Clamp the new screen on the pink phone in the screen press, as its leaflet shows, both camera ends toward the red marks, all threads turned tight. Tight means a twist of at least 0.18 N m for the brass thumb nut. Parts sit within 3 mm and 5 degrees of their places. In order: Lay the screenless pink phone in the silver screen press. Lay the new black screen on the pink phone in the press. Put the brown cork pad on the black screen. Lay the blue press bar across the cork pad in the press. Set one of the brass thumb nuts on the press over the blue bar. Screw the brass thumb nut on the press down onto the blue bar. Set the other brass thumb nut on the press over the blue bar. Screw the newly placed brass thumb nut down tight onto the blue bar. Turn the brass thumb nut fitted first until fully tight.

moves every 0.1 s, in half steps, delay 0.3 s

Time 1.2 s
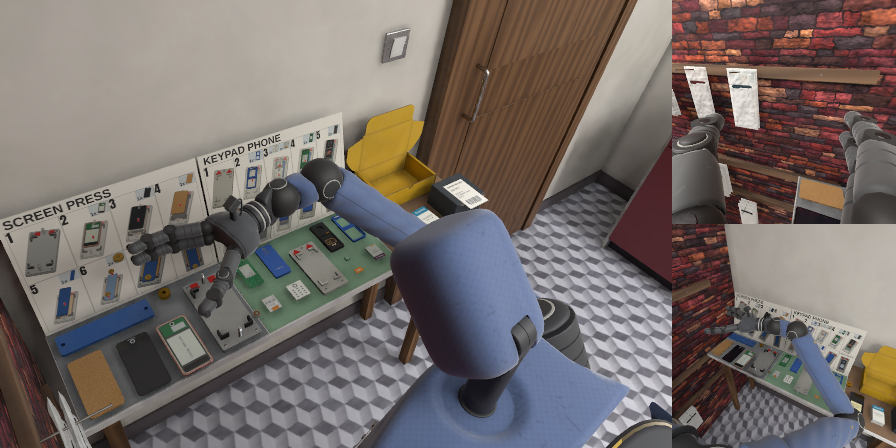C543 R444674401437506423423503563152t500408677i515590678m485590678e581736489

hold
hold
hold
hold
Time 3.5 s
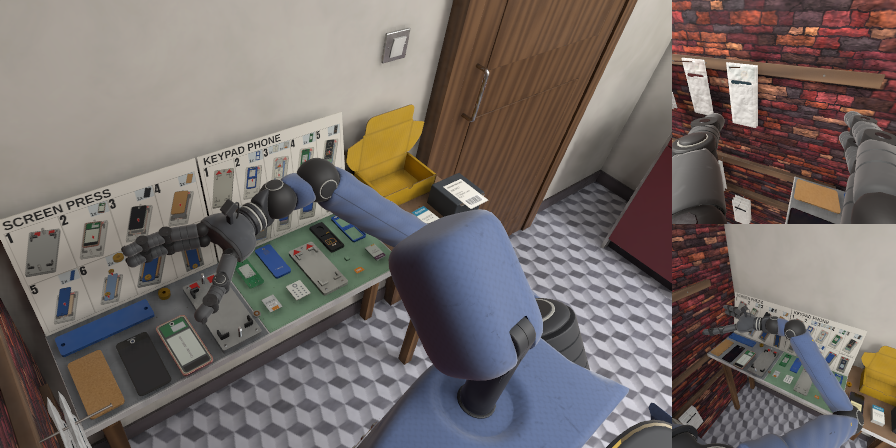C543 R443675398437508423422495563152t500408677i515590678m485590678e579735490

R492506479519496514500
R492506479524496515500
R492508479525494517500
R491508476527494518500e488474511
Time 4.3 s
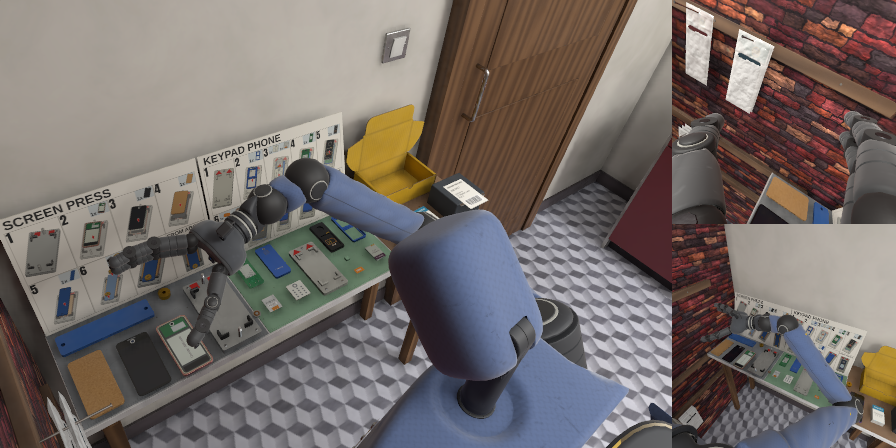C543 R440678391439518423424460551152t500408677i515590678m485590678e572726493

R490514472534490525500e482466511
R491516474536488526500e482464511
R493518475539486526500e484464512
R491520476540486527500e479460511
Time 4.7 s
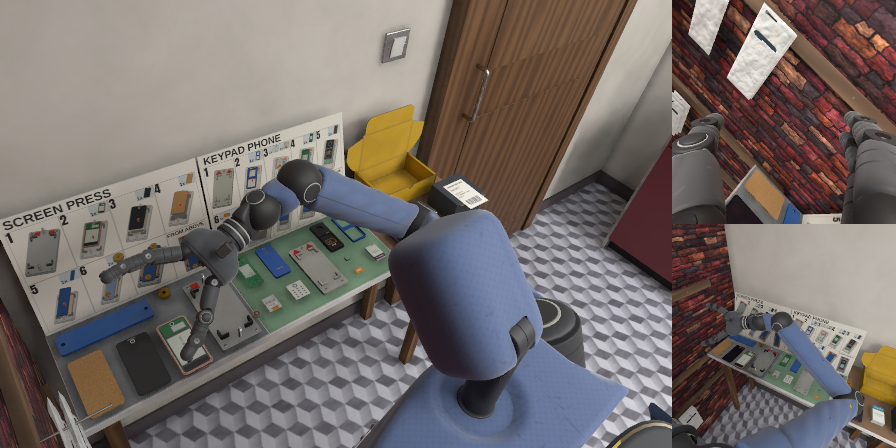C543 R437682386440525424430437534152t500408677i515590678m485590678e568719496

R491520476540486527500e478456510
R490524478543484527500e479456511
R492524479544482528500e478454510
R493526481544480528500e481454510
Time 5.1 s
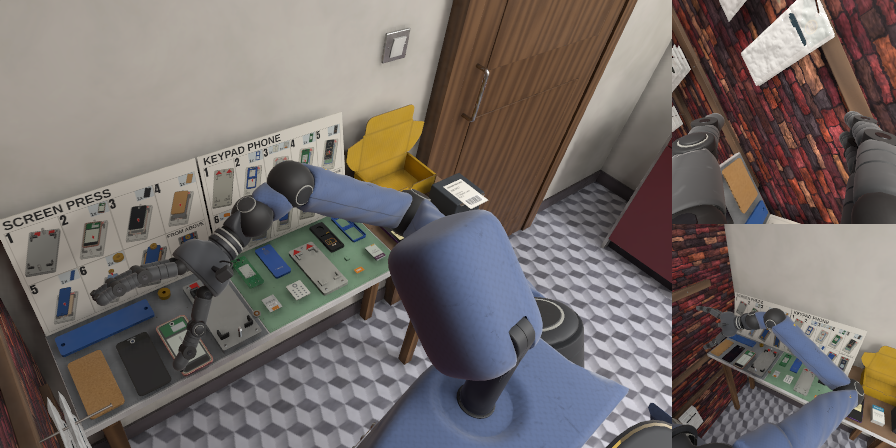C543 R436687381442534426444418507152t500408677i515590678m485590678e562711498

R495526482544478528500e484454510
R495526485546476530500e482448508
R495528488547476528500e484450510
R495530490547476528500e485448508
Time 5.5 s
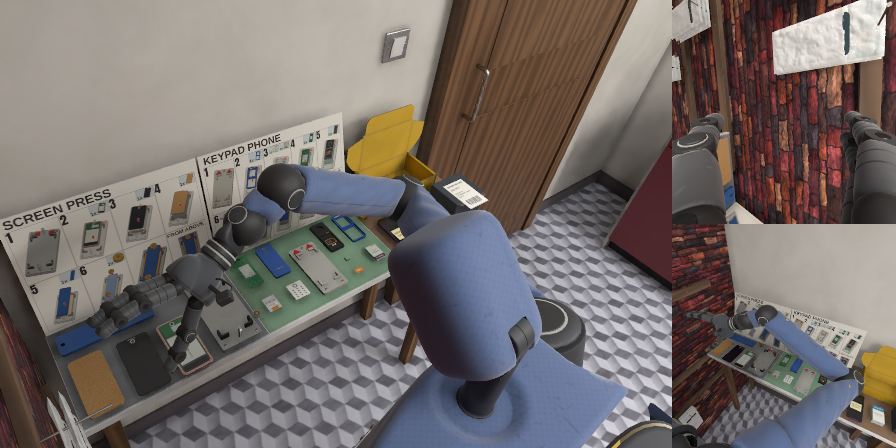C543 R434693378443544430464411473152t500408677i515590678m485590678e557701499

R495530493547474528500e482444505
R497528495549472527500e482444505
R498530499550470528500e480444501
R499528502550468525500e486444504
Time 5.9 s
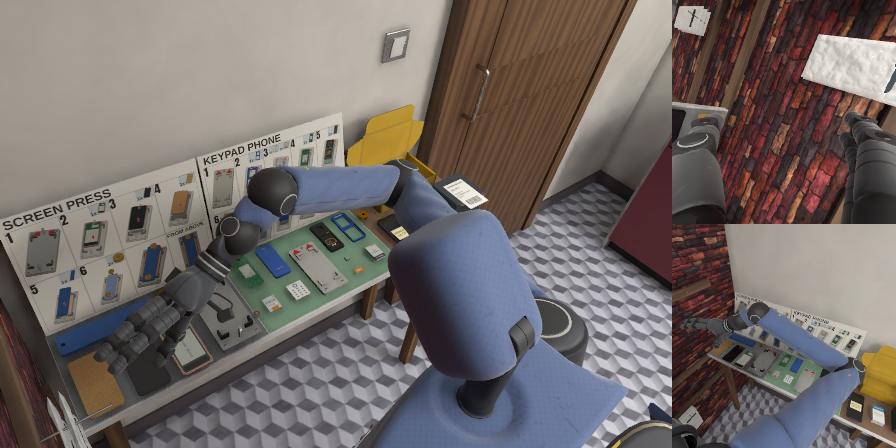C543 R433700376444554437492421440152t500408677i515590678m485590678e553690501

R499530504550468525500e487444502
R499528507550468522500e487440502
R501530511550468522500e487442499
R501526514548466521500e487444499
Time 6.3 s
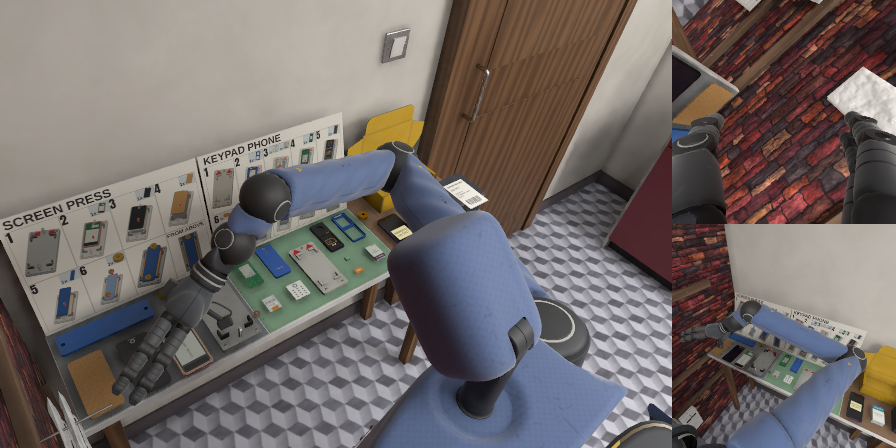C543 R433707377446564445522448417152t500408677i515590678m485590678e548678501

R501526517549464519500
R500524518549464517500e487444497
R500524521548466515500e488442495
R500520524546466514500e495438496
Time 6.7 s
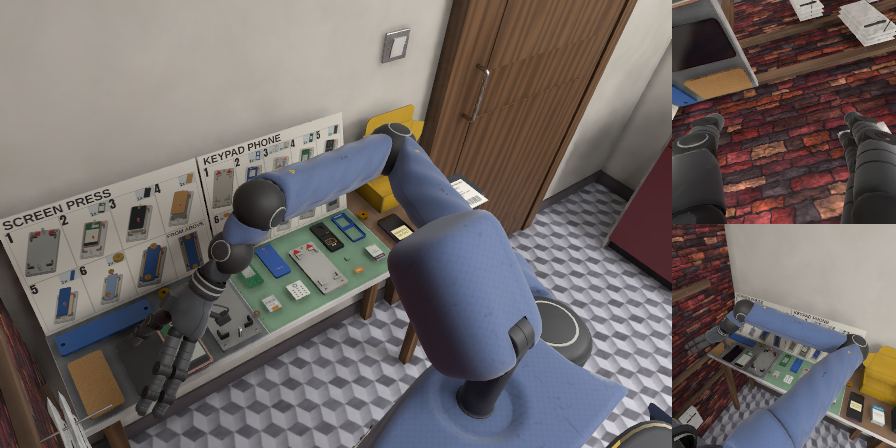C543 R433713380446572456549485414152t500408677i515590678m485590678e545667500

R503520527546464514500e495444493
R505520528546464511500e494446492
R503514530545466510500e494448492
R502516531543466509500e495452490
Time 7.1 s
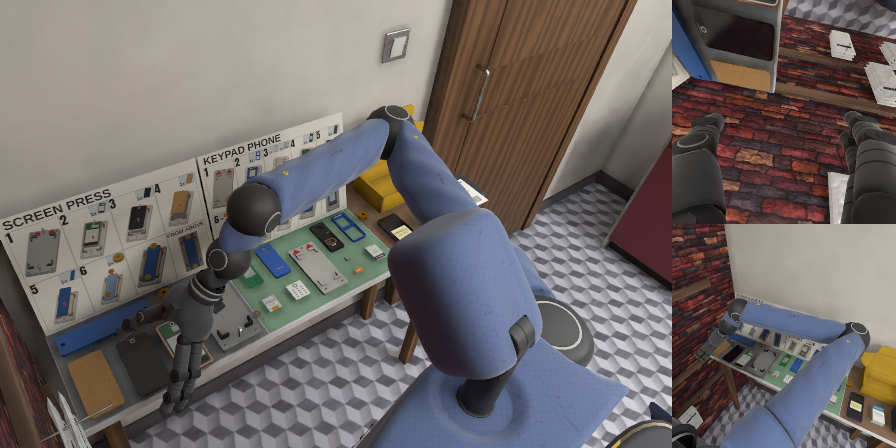C543 R433719386447578468570520431152t500408677i515590678m485590678e543654499

R504512532543466506500e495452490
R504510532543468506500e495452490
R504508532541470504500e497456492
R505506534538470502500e499458492
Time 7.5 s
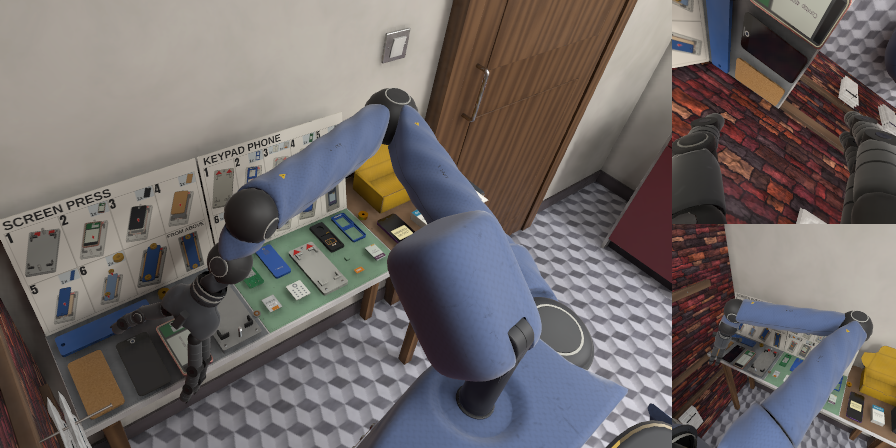C543 R433723393447583480582543462152t500408677i515590678m485590678e541643497

R505506534537472500500e501460493
R504504532536472502500e501460490
R505502531534474501500e501462490
R505502531531476498500e502466491
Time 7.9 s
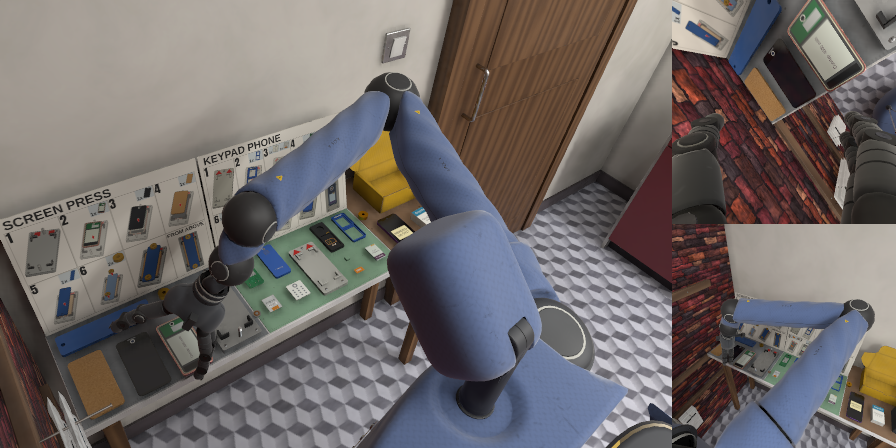C543 R434725401447585492585552496152t500408677i515590678m485590678e540634494

R505500528528476498500e502472491
R505498528528478498500e502472491
R503496527527480497500e502470491
R504498525524482497500e502476491
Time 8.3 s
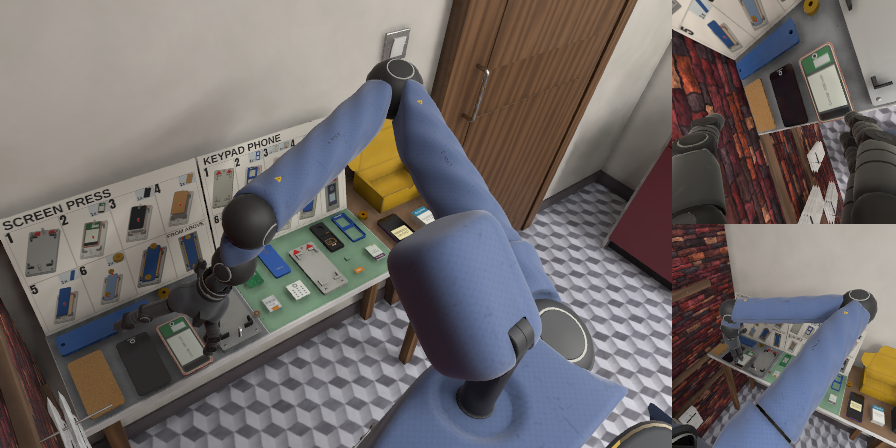C543 R435726409447585502583550525152t500408677i515590678m485590678e540626492

R504496522521484497500e502482494
R504498520520486499500e502484494
R502496515518486497500e502482494
R502496513515488498500e503488497
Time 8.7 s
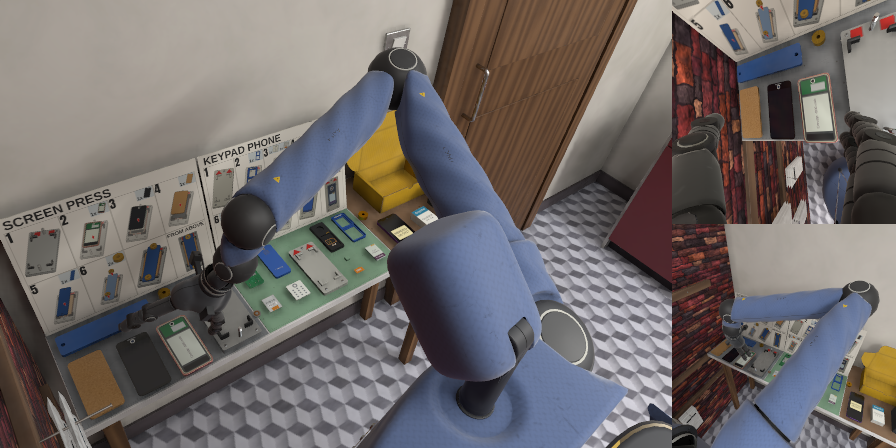C543 R436726415448585510578543545152t500408677i515590678m485590678e540620490

R504496511513490498500e504490498
R502498510510494498500
R502496507507494498500
R500496503506496500500
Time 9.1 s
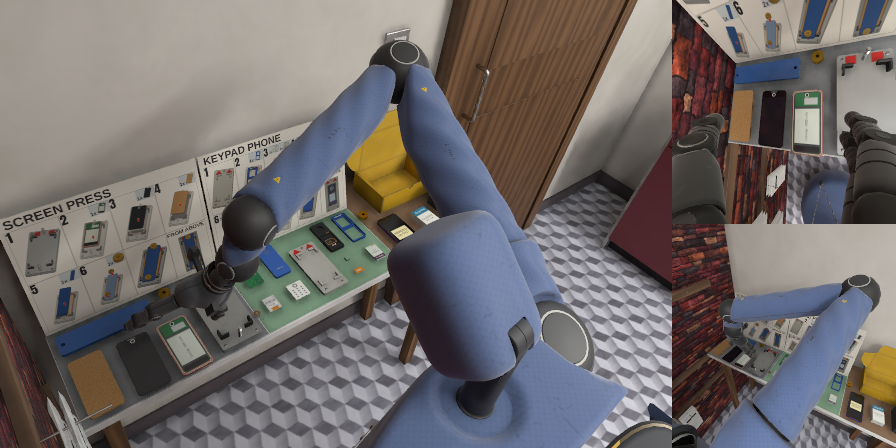C543 R437726419448584515574536558152t500408677i515590678m485590678e540616489

hold
R500498497503500500500
hold
hold
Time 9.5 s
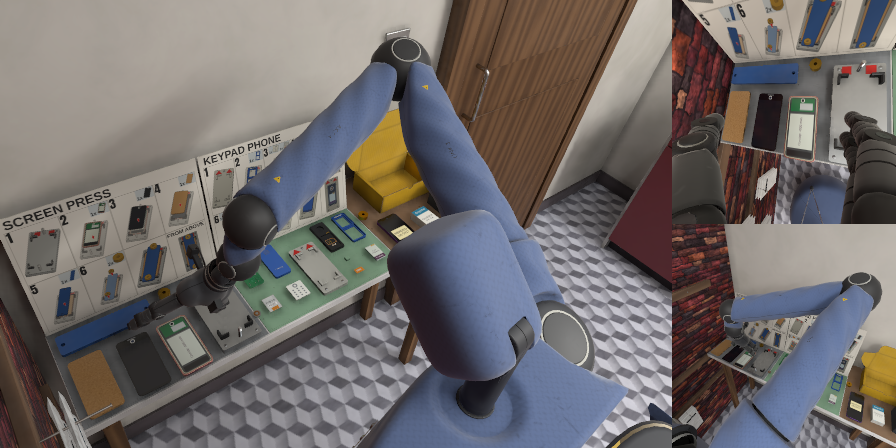C543 R437726421447583517572532562152t500408677i515590678m485590678e540615488

hold
hold
R501496496
R500496494
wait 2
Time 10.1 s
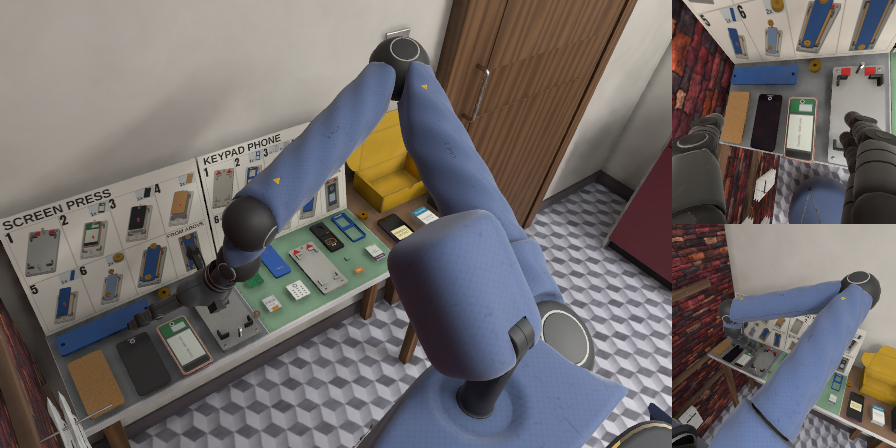C543 R437726421448583518572532562152t500408677i515590678m485590678e540615488

hold
R498498499500500497500t500508500i500492500m500492500
R498500499498500496500t500512500i500488500m500488500
R498508499500498497500t500511500i500489500m500489500
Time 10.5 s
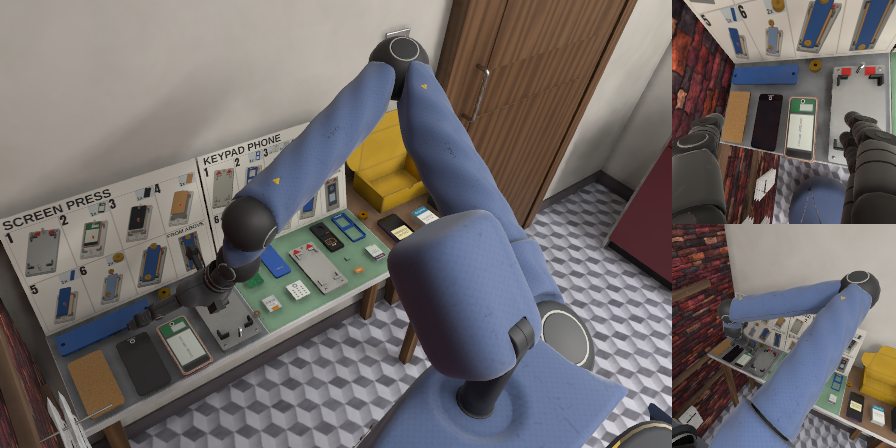C543 R437725421448583518572532562152t500408677i515590678m485590678e539615488

R500516500502498501500t500509499i500490499m500490499
R497522500t500507500i500489500m500489500
R497528500502500501500t500506500i500489500m500489500
R498534499501500498500t500506500i500488500m500488500e492524506
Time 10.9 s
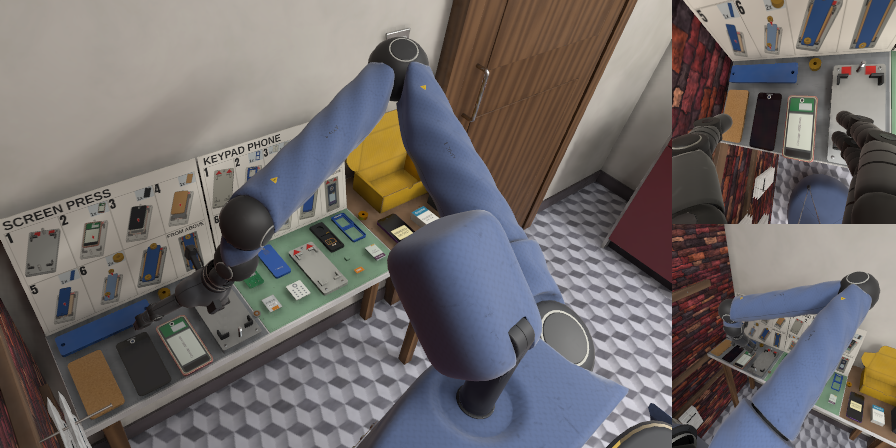C543 R437727421449584517572531563133t500421677i515577678m485577678e539616488

R498536499500498494500t500507500i500489500m500489500e492522503
R496532499496498489500t500507500i500489500m500489500e492522503
R497528500495500485500t500508500i500488500m500488500
R498524499493500481500t500508500i500490500m500490500
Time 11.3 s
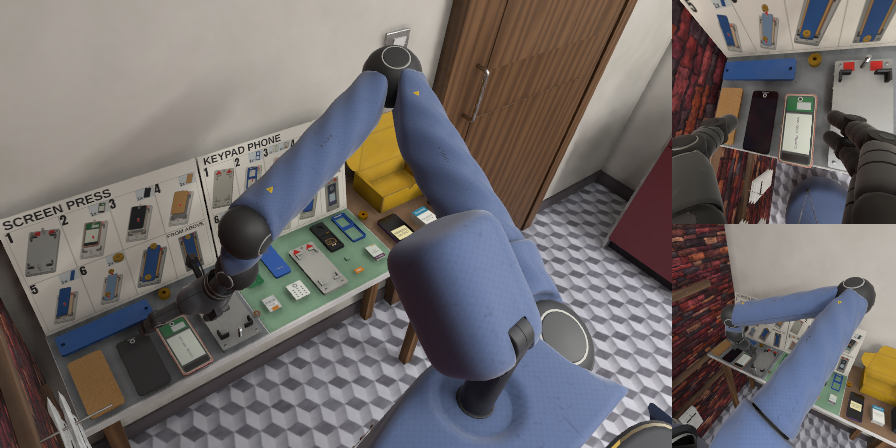C543 R436735422450585517572530563111t500429677i515563678m485563678e537620489

R497520497493500478500t500509500i500495500m500495500
R497516497493500478500t500509500i500496500m500497500
R497514497493500481500t500509500i500498500m500498500
R497512500493500481500t500499500i500497500m500497500
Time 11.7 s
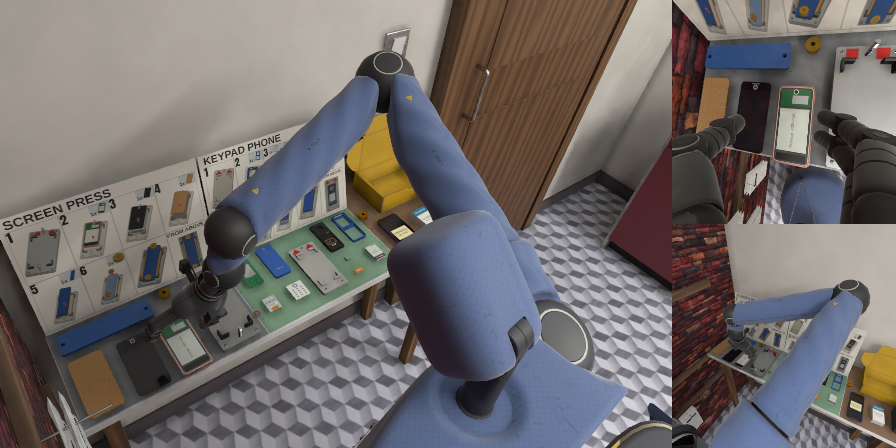C543 R436741422461591513575523562090t500439677i515551678m485551678e533623488

R497512500494500479500t500507499i500491499m500490499
R497512497493500478500t500500499i500499500m500499500
R497512497492500479500t500511499i500494499m500494499
R497510500493500481500t500502500i500504500m500505500
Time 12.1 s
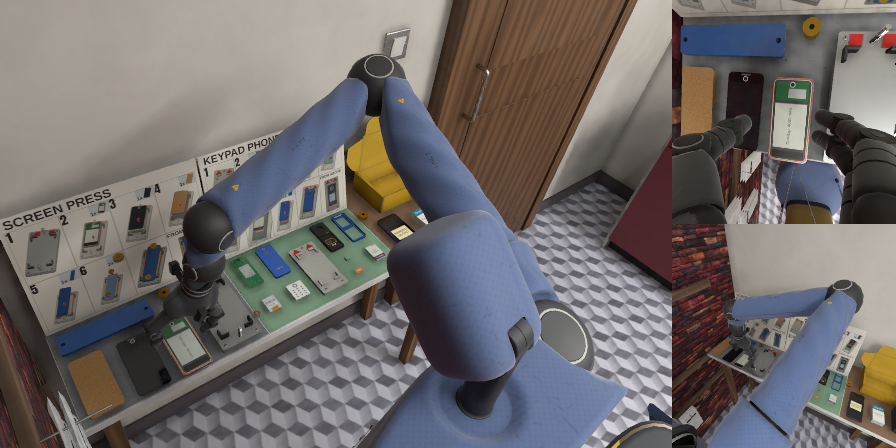C543 R436744422475597509578514561081t500444677i515548678m485548678e529624486

R497510500495500482500
R497508497495500485500
R497506497496500486500
R498504499496500489500
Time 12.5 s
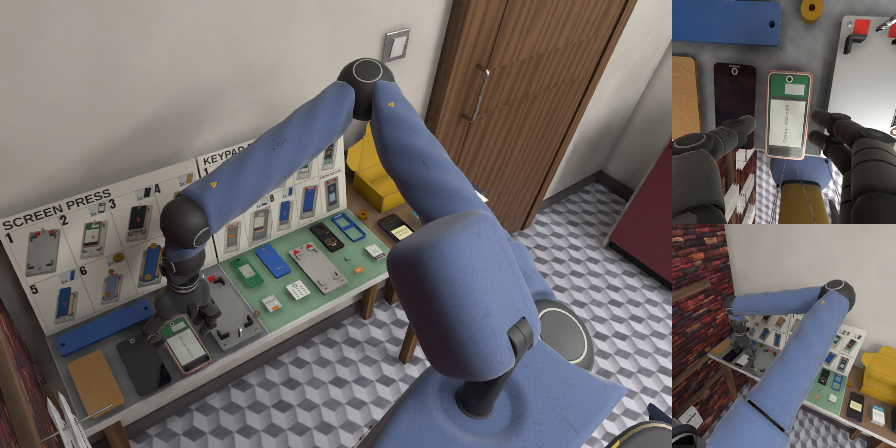C543 R436747422489599503579506561074t500450676i515547678m485548678e524626484

R498504496497500492500
R498502499498500493500
R498502499
R500500497500500497500
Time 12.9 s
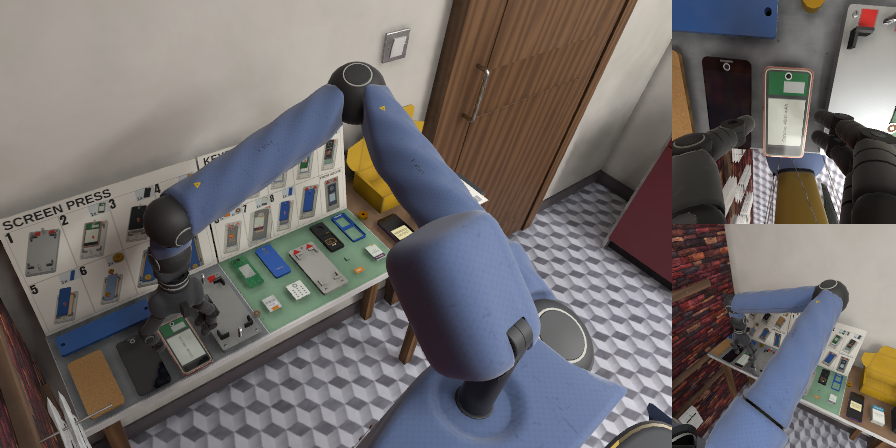C543 R435749422498600500579502561077t500450676i515549678m485550678e520627482

hold
hold
hold
R500500497
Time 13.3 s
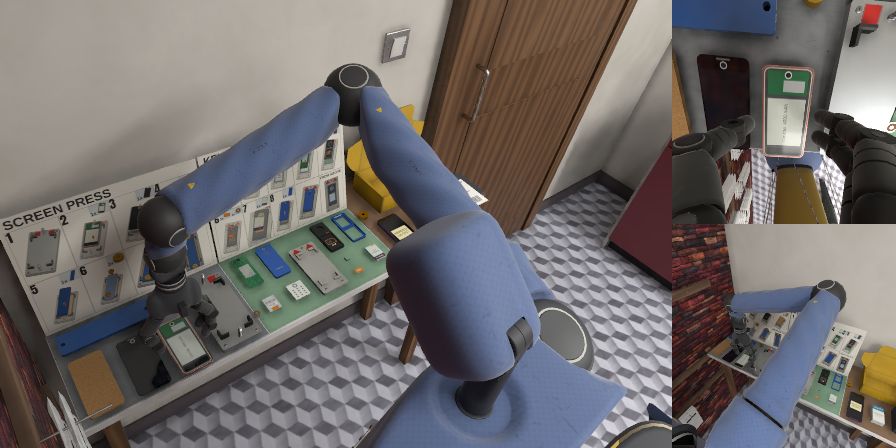C543 R435749422500600500579500561077t500450676i515549678m485550678e519627481

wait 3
R500506500
R500516503502498501500
R502522501
R501524498
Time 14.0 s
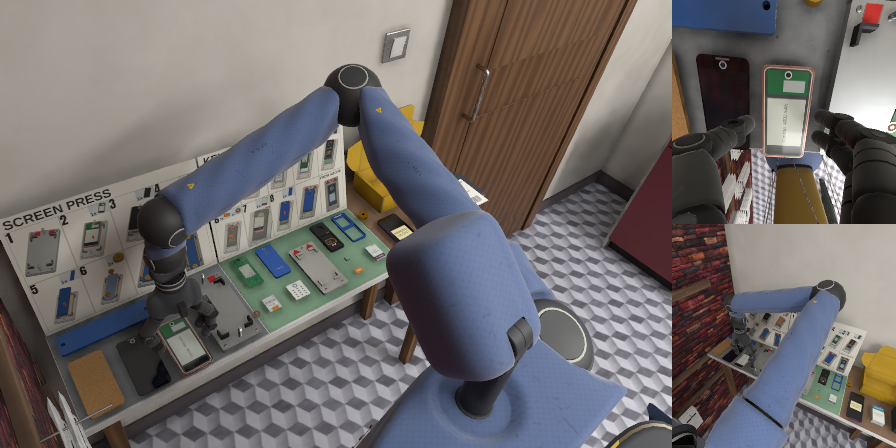C543 R435750422500600500579500561077t500450676i515549678m485550678e519628482

R500522497e494514500
R500520497e494512500
hold
R500502497
